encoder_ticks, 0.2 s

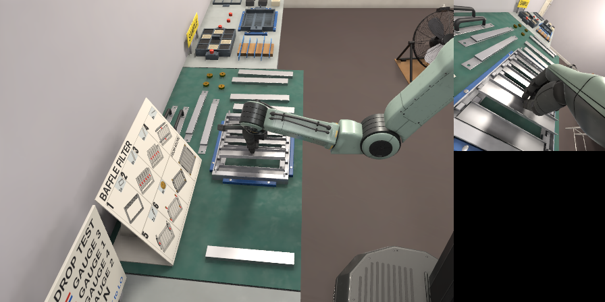R joints -4 23 80 -37 -99 80, 648 -78 58, 0 0 -100, 13 -99 0, 0, tips 20 49 148, 31 65 150, 8 66 149, -13 51 67. Torso joints 711. Base. Camera 406 908 976, 24 -70 -67, -96 -27 -6
1997,2310,2959,1622,925,2957,0,20,49,148,31,65,150,8,66,149,-13,51,67,711,0,0,2048

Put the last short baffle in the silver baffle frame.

1986,2310,2946,1599,927,2978,0,20,57,146,30,61,148,8,62,147,-13,51,67,711,0,0,2048
